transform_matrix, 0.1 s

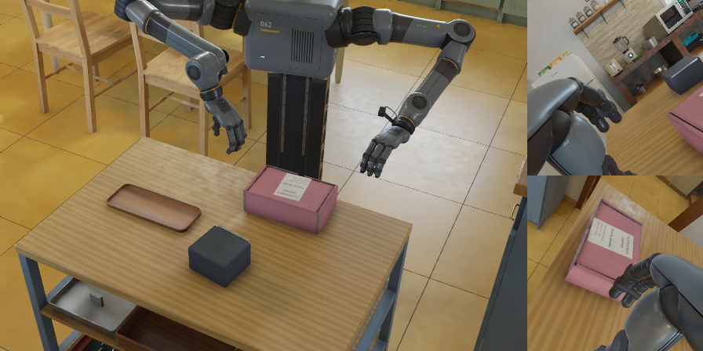R 474 -96 169, -8 -15 -99, 43 89 -17, 60, tips 17 9 124, 27 85 124, 6 85 124, -16 85 121. L 499 323 159, 48 -21 -85, -79 31 -53, 60, tips 17 -8 123, 27 -85 125, 6 -85 124, -16 -85 121. Base. Camera 2045 382 1278, -78 -18 -60, -24 97 2
right matrix: -0.898 0.433 -0.082 0.474 0.440 0.886 -0.146 -0.096 0.009 -0.168 -0.986 0.169; gripper: 0.060; thumb: 0.017 0.009 0.124; index: 0.027 0.085 0.124; middle: 0.006 0.085 0.124; ring: -0.016 0.085 0.121
left matrix: -0.374 -0.791 0.484 0.499 -0.927 0.309 -0.211 0.323 0.017 -0.528 -0.849 0.159; gripper: 0.060; thumb: 0.017 -0.008 0.123; index: 0.027 -0.085 0.125; middle: 0.006 -0.085 0.124; ring: -0.016 -0.085 0.121
base: 0.000 0.000 0.000

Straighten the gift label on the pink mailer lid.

right matrix: -0.898 0.432 -0.087 0.475 0.440 0.885 -0.153 -0.095 0.011 -0.176 -0.984 0.169; middle: 0.006 0.086 0.125
left matrix: -0.373 -0.791 0.484 0.500 -0.928 0.309 -0.210 0.324 0.017 -0.528 -0.849 0.158; index: 0.027 -0.085 0.124
